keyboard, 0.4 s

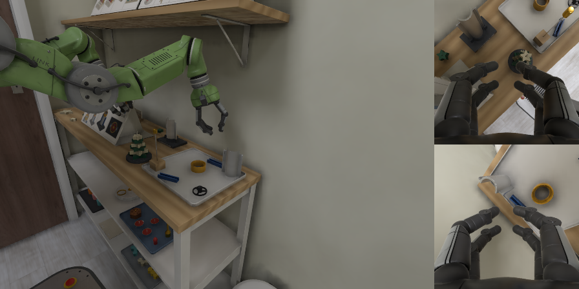R 9 241 697, 35 94 5, -94 35 -4, 20, tips 18 -18 147, 18 18 146, -18 18 146, -18 -18 146. L -340 221 796, 50 87 2, 4 0 -100, 27, tips 18 22 147, 18 -21 147, -18 -21 147, -18 21 147. Base. Camera 403, 3 40 92, 100 -7 0

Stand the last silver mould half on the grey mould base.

R> d20 f5 s21 k10 q12 j3
